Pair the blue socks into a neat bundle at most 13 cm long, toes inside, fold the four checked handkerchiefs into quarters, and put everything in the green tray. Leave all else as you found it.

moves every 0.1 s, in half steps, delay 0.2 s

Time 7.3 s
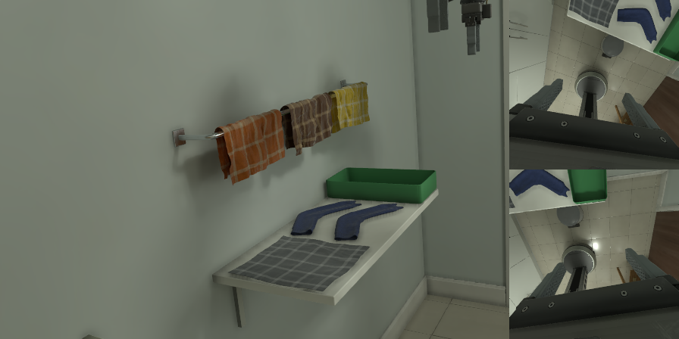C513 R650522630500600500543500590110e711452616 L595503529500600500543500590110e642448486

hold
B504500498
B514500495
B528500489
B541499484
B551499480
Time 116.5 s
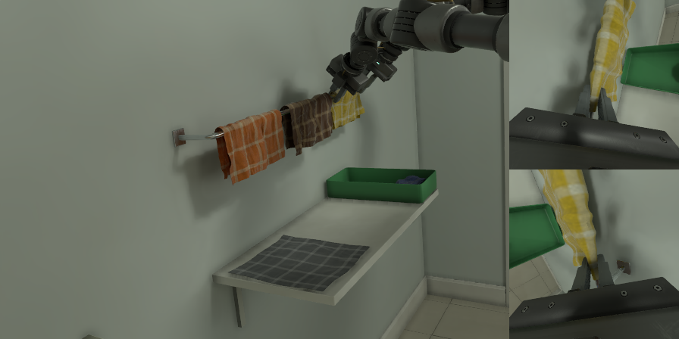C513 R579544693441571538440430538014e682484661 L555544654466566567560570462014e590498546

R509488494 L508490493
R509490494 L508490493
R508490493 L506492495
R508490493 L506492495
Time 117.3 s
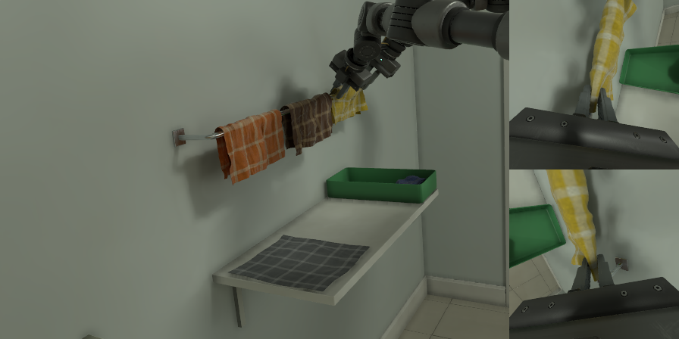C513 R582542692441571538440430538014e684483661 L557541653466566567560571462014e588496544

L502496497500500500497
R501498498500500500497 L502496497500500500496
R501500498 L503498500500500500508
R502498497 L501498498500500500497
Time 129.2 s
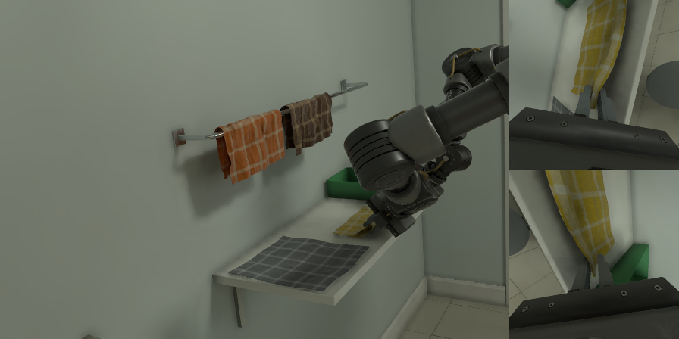C513 R589622621436565542446424535014e650536646 L562622580460560570554577465013e552551481

R529484481 L516484472
R526480482 L516480475
R519480487497502500500 L511480478500500500503e492484487
R509484494494506501500e501530486 L505486486498500499500e490484493
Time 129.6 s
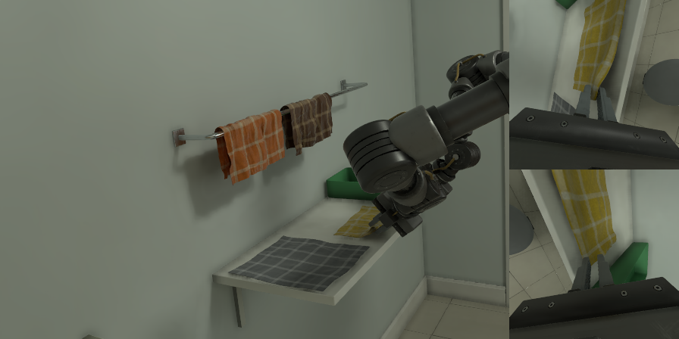C513 R595619618436565541445424535014e655546646 L565619574460560570554577465013e551550476

R498486496490510497505e448458480 L501490491498500496504
R491482499484514495500e426406479 L500490490496500492500
R492476501480518493508e444404489 L499486484494500491500
R494474501476520492500e472424497 L500484483494500491500
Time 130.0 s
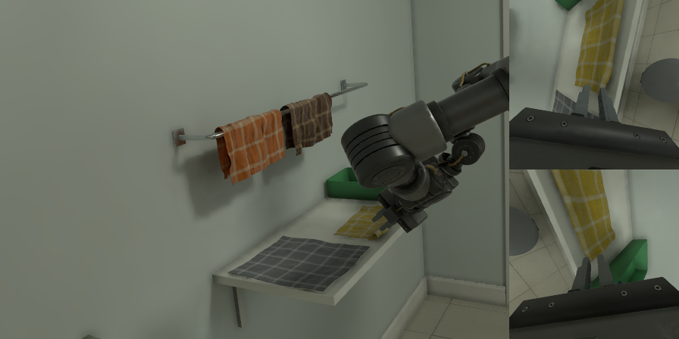C513 R596615616438568540447426542019e649541643 L567616571461561569555575464017e550547474

R494474498474520491504e486434505 L503484485494500491505
R492476497473520493500e492436504 L501484486493500490500
R489478495473522493504e493440502 L496484485493500490500
R488482493474522491500e493446502 L497486483493502490500
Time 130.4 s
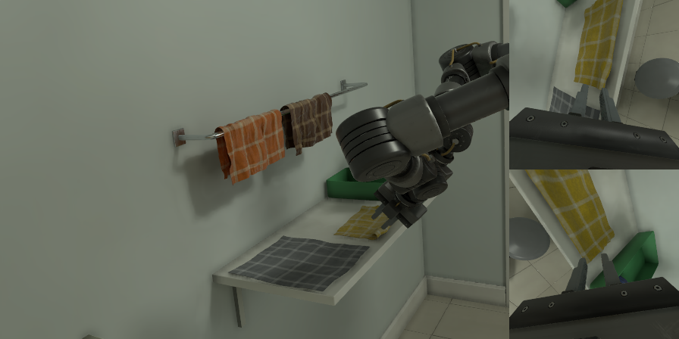C513 R595610616447577536450438560027e645526644 L567613568466566567560570462022e548541472

R485482494474520491505e501456506 L497484483493500490505
R486486495473520493500e511476513 L496484485493500490500
R486490495473520493504e512488511 L496484485493500490500
R485494494473520493500e511496513 L496484485494500491500
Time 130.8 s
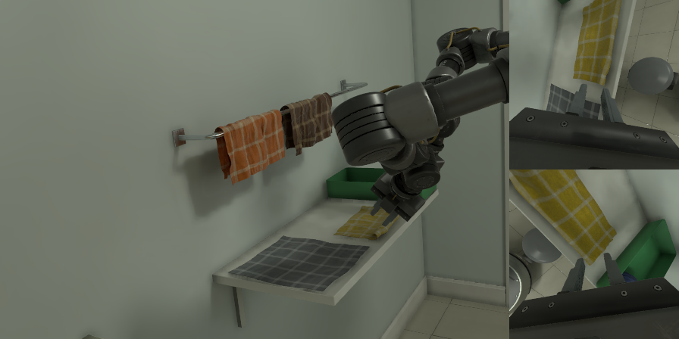C513 R592607615457586528458453578036e645518645 L566610564471572563565563458027e546535472

R483496493476524495500e503498502 L495484486494500491504e496476492
R483500493482528494500 L492484487495500494500
R482502494486530495500 L492484487496500495500
R481502496489530495500 L492484487496500495500
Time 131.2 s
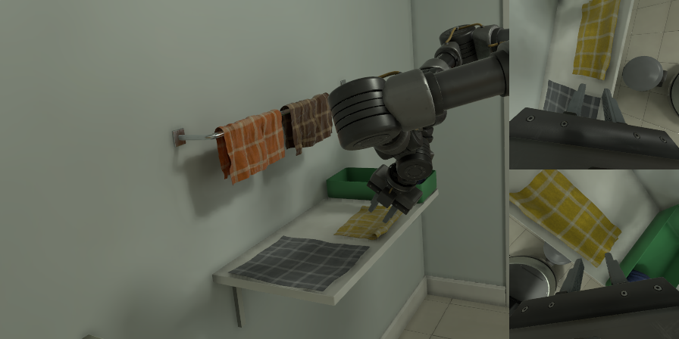C513 R589606613464591519470470591040e645517645 L565606562476576560569557456031e545529470

R478502494488530496503 L492484487496500495504
R475500494488532496500 L491484489496500495500
R475502494489532495500 L491486489496500495500
R474504491488532493500 L491484489496500495500
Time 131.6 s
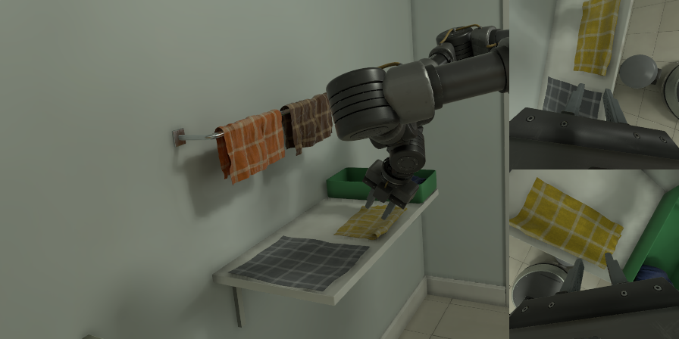C513 R584606612472594517490479597040e641518641 L563603559478578558571554454035e545525468

R473506490488532493500 L491484489496500495504
R470506490488532496500 L490484490496500495500
R468506489488530496500 L490484490496500495500
R467508491489530495500 L488484489496500495500
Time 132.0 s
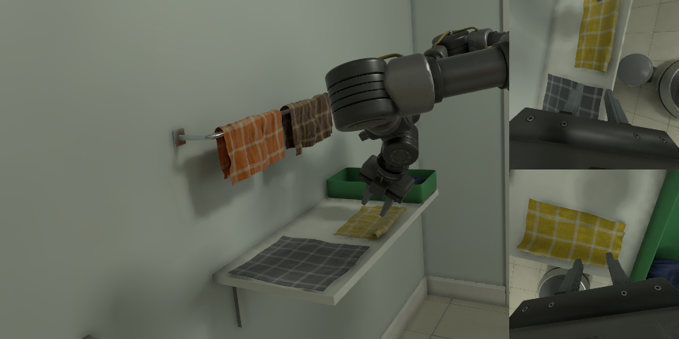C513 R579607610480597515512488598043e636520635 L561600556481581556573550453039e544521465

R465512490489532495503 L487486488496500495503
R465514487488532496500 L485486489496500495500
R467514488490530497500 L487488491496500495500
R468512489491526496500 L489488495498500496500
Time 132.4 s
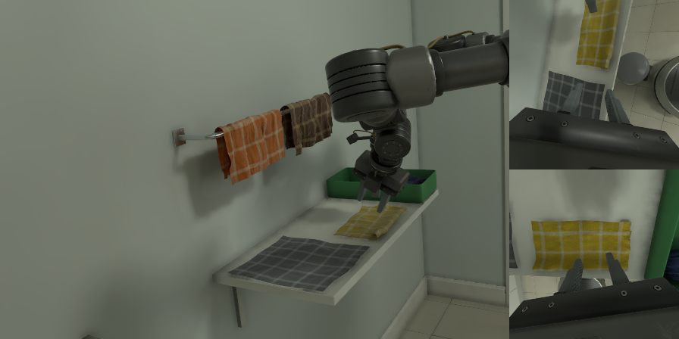C513 R572609608486599510534495594043e631524627 L559597554484582554575546452042e544518463

R476510492492520497500 L491490496498500496500
R482508494494514498500 L494492495
R490506497497508500500
L500498500
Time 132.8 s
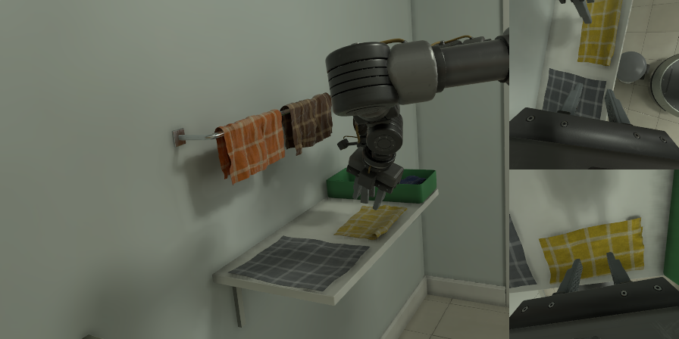C513 R566612606490599506549500587046e627526620 L556595553487584553576543451042e544515461

R499500502
R499498502500500500500
hold
hold
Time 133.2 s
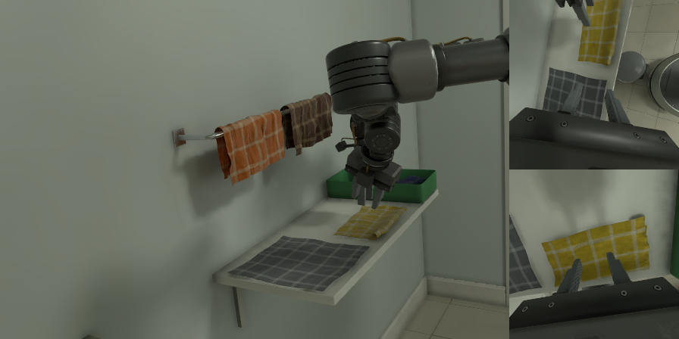C513 R565612606490599505551500586046e626526619 L556594553487584553576543451042e544515461

R503506500
R504510498500500497500
R505518496498500496500
R506522495496500495500
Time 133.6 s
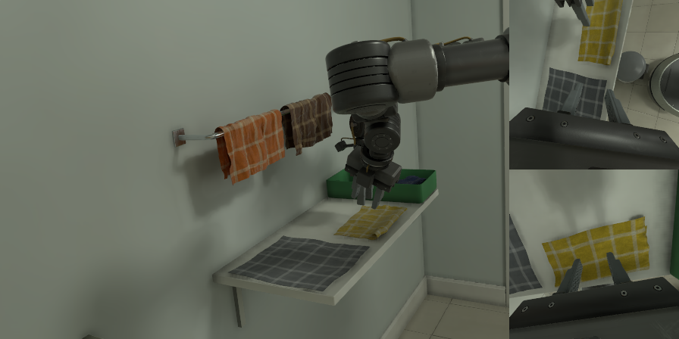C513 R565613606491599505551500586046e626527618 L556594553487584553576543451042e544515461

R509528494496498495500
R509528494498498493500
R508530496498500493500
R506530495496500495500
